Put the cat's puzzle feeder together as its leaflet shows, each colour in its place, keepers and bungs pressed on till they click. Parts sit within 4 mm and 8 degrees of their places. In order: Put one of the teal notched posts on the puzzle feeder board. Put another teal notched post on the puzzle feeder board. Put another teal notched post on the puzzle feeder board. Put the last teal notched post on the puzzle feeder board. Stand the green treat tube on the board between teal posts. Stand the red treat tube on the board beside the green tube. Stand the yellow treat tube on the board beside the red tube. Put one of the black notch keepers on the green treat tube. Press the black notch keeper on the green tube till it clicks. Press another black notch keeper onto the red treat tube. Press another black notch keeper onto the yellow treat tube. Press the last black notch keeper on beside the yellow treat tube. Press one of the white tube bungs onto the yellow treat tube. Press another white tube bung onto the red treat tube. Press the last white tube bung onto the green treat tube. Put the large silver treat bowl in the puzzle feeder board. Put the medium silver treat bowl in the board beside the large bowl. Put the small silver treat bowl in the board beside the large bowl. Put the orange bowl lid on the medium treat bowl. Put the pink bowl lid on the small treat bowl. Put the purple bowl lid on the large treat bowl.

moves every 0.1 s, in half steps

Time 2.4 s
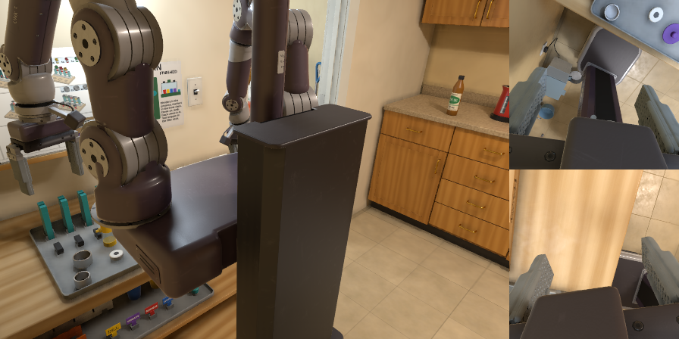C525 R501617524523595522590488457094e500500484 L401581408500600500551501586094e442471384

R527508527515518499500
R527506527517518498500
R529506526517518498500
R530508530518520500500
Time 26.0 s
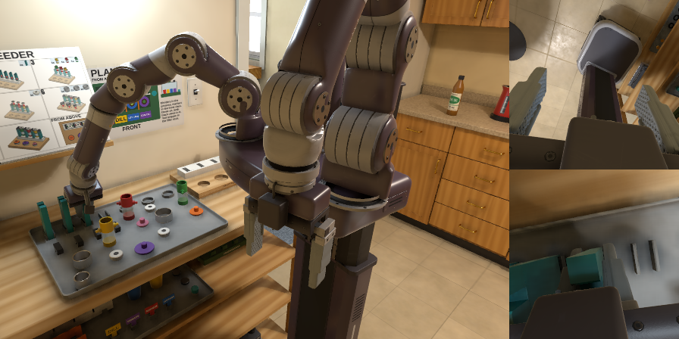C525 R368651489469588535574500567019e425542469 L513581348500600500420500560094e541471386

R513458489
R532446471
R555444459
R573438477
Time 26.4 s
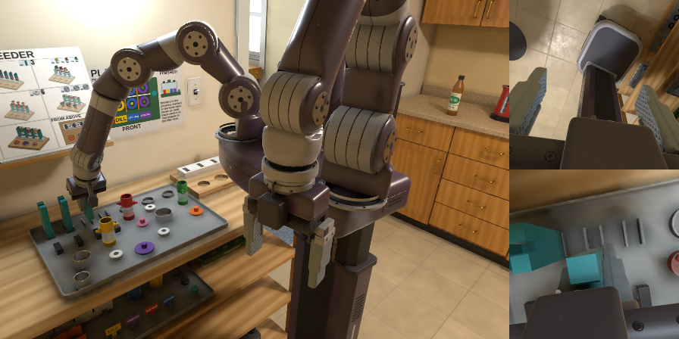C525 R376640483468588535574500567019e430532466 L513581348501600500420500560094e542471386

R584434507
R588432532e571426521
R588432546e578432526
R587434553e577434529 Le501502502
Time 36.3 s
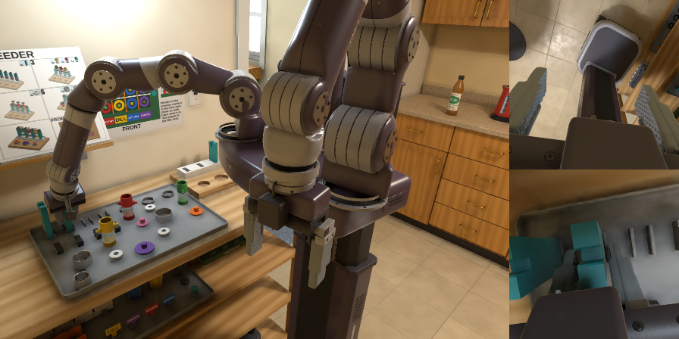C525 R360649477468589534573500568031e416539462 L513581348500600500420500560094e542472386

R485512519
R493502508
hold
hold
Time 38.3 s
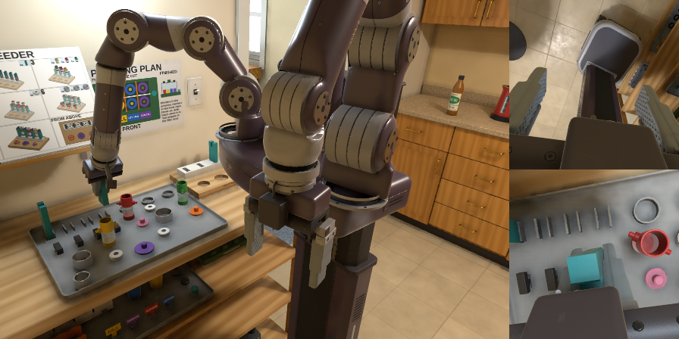C525 R388628483467588533573501569019e433511467 L513581348500600500420500560094e542472386

R587474571
R581484578
R578492584
R576496585
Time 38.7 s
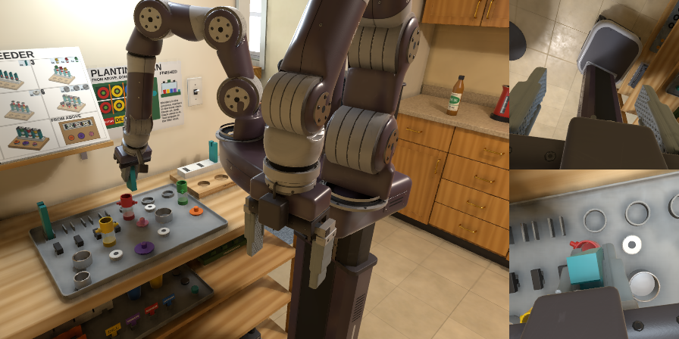C525 R407623501467589533573501569019e445506478 L513581348500600500420500560094e542472386

R574498586
R574498586
R575498588
R574500586
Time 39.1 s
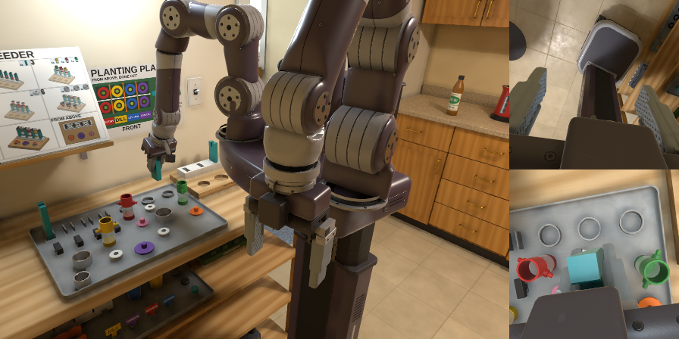C525 R420623516467589533573501569019e457505491 L513581348500600500420500560094e542472386

R571502585e560508544 Le500498500
R569504589e556512546 Le500496500
R566508592e542514557
R560514593e530518570
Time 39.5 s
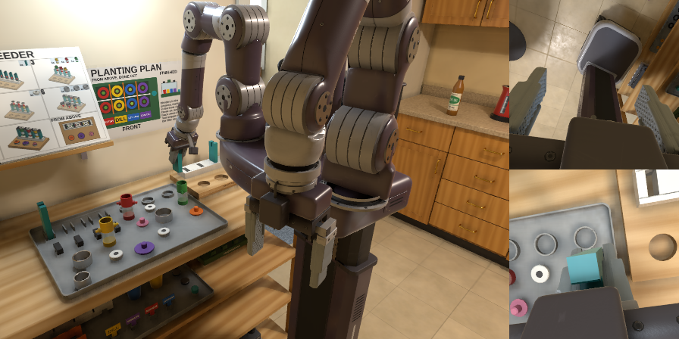C525 R435624537467589533573501569019e468507501 L513581348500600500420500560094e542472386

R554520598e527524576
R547526599e525530577
R546530600e526536574
R541530600503502501500
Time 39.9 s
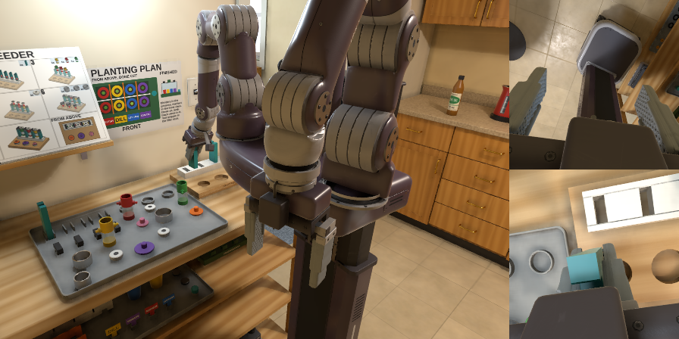C525 R445630558468589533573501568019e473513518 L513581348500600500420500560094e542472386

R538530595
R531524576
R523516555
R513506531
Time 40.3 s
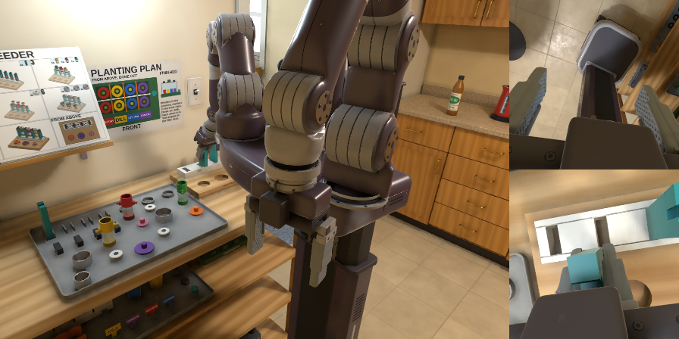C525 R451636574467588534573501568019e477520530 L513581348500600500420500560094e542472386

hold
R502498499
hold
R497500499
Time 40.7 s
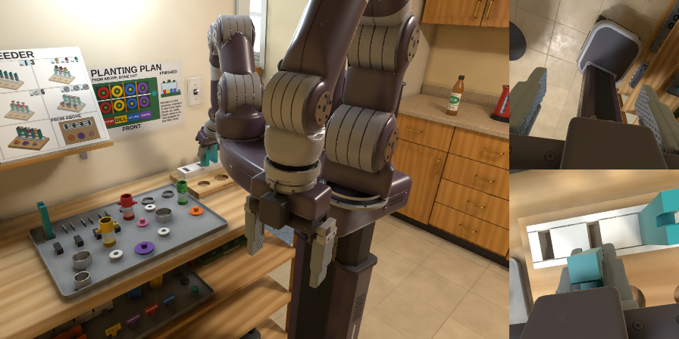C525 R452636576468588534573500568019e478521531 L513581348500600500420500560094e542472386

R486502512499500498500
R477504525
R474510529
R476514523500500500500
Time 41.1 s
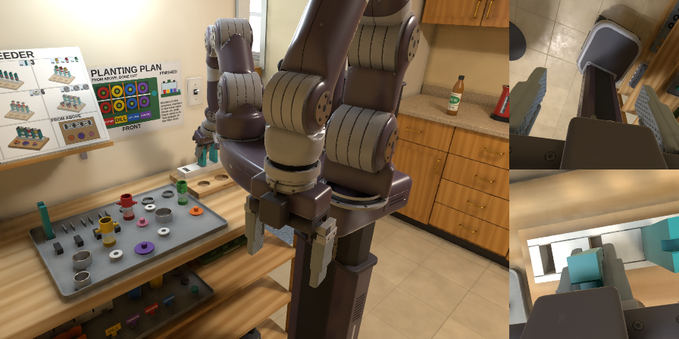C525 R448638580469589534573500568019e475523534 L513581348500600500420500560094e542472386

R486516512
R496514502
R502508495
hold
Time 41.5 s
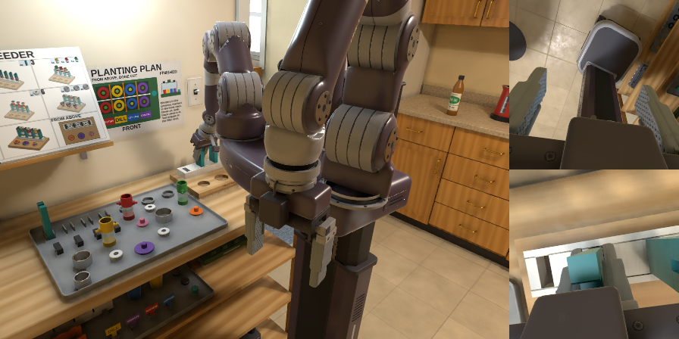C525 R446641582469589534574500568019e473526535 L513581348500600500420500560094e542472386

hold
hold
hold
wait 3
R500508496
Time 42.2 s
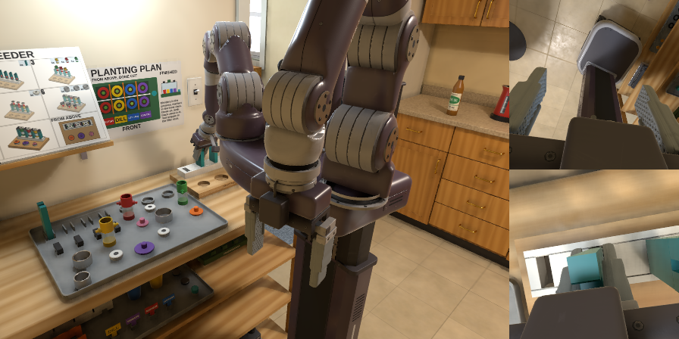C525 R446641582469589534574500568019e473526535 L513581348500600500420500560094e542472386

R500516496
R500520496
R500518496
R502512495
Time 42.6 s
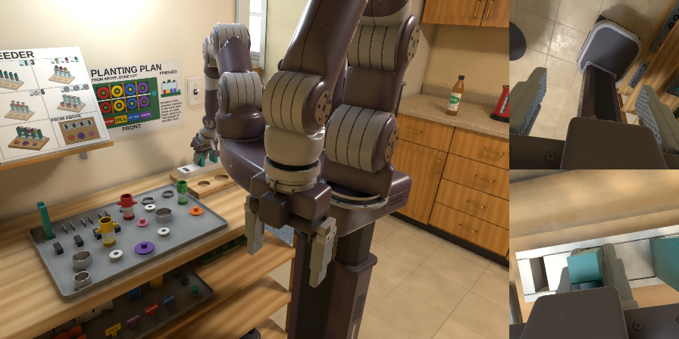C525 R446645582469589534574500568019e473530536 L513581348500600500420500560094e542472386

R502506495499500498514
R500502496499500498512
R502496495
R516486479
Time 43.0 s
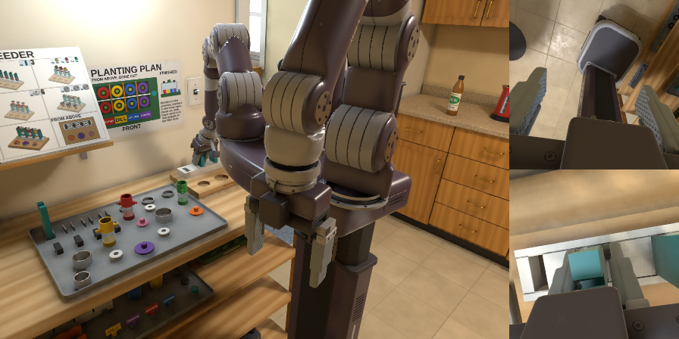C525 R447646581469589534574500568031e473531536 L513581348500600500420500560094e542472386

R532474462
R541464448
R538460437
R499466427
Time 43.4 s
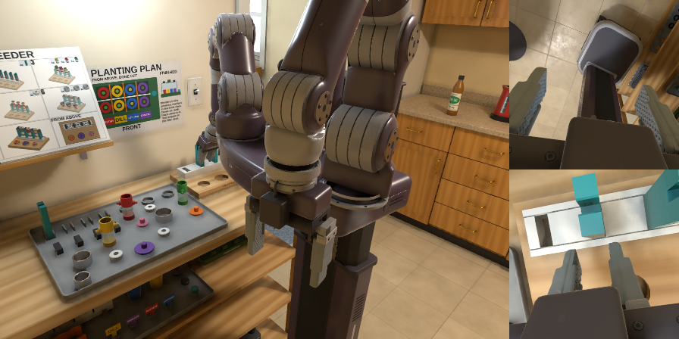C525 R454639571469589534573500568031e478523529 L513581348500600500420500560094e542472386

R455474419
R430480414
R423482413e456484426 Le500498500
R423484413
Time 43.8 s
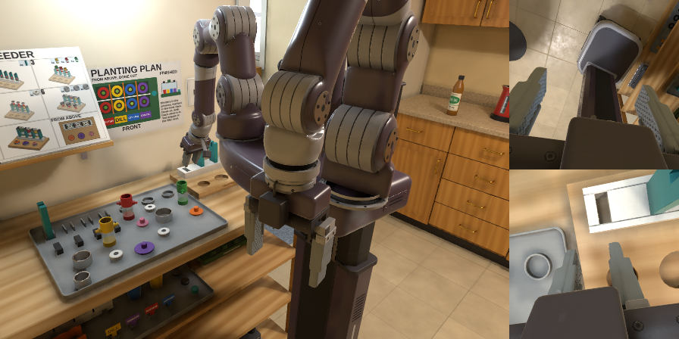C525 R440635552470589534574499568031e470518515 L513581348500600500420501560094e542472386

R423484413
R425486412
R423490413
R422494416
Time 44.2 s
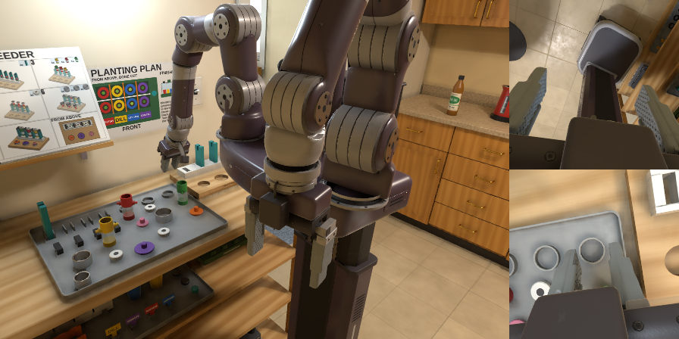C525 R427632537470589534574499567031e461516501 L513581348500600500420500560094e542472386

R421498414
R420498412499500503500
R420498412
R422498411
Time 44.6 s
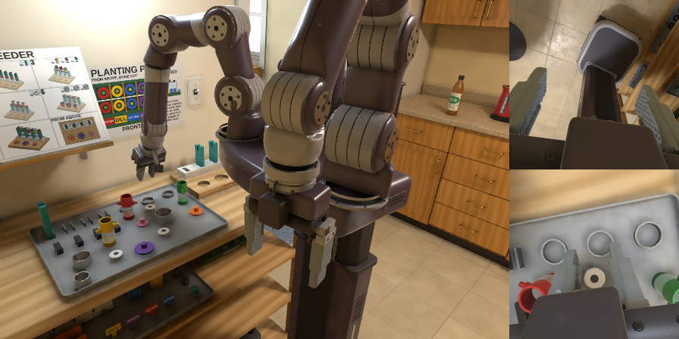C525 R409632517469589535574499567031e447515491 L513581348500600500420500560094e542472386

R423498413
R423498413
R423498413
R423500413
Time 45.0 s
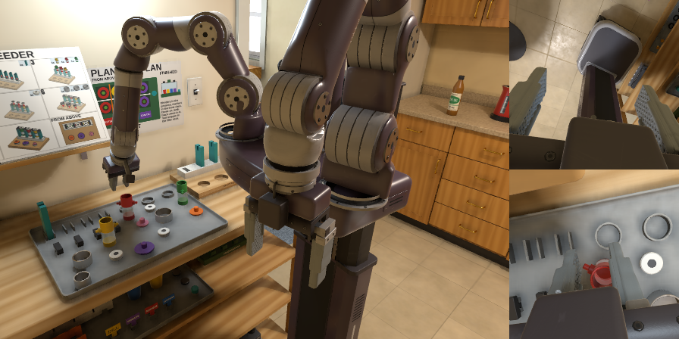C525 R393632499469589534574500567031e435516478 L513581348500600500420500560094e542472386

R424502415
R423504413
R426506414
R425510412
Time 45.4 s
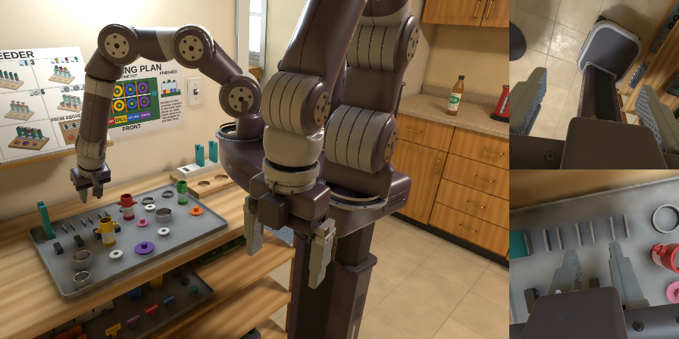C525 R377634481469589535574500567031e425519465 L513581348500600500420500560094e542472386

R424512415500500500500
R425514417
R430516419
R441514431
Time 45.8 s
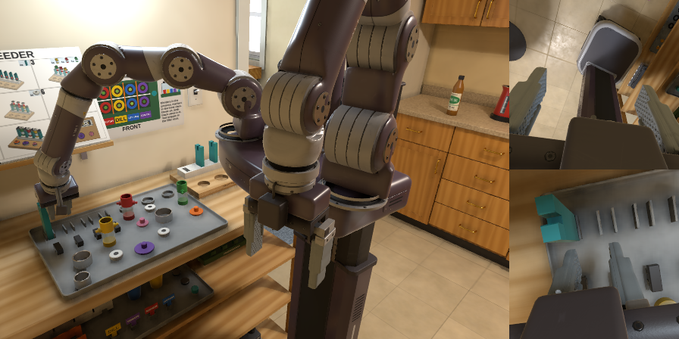C525 R362638464470589535574499567031e419529454 L513581348500600500420500560094e542472386

R456508448
R477502471
hold
hold
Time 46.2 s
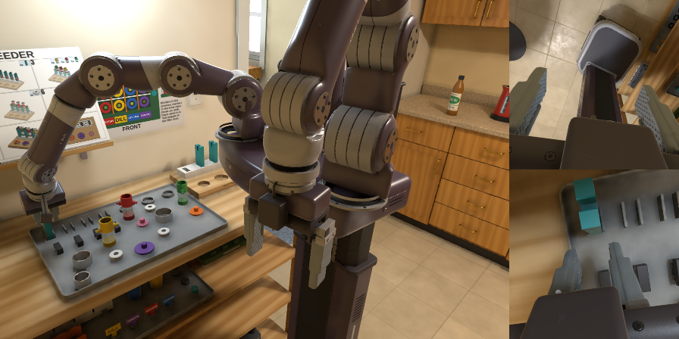C525 R357639459469588535574499567031e418534450 L513581348500600500420500560094e542472386

hold
R502498499
hold
R503498501
hold
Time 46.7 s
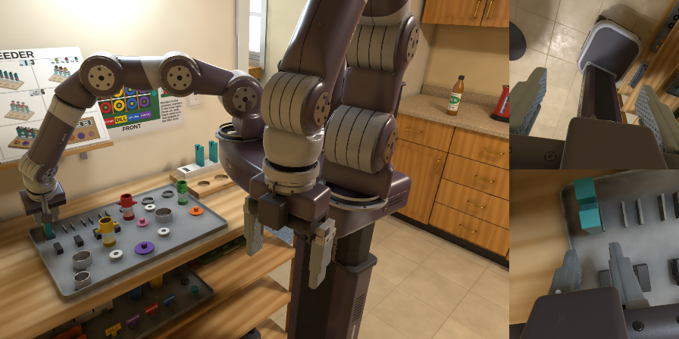C525 R357639459469588535574500567031e418534450 L513581348500600500420500560094e542472386

hold
hold
R491516513
R479534529500498500500
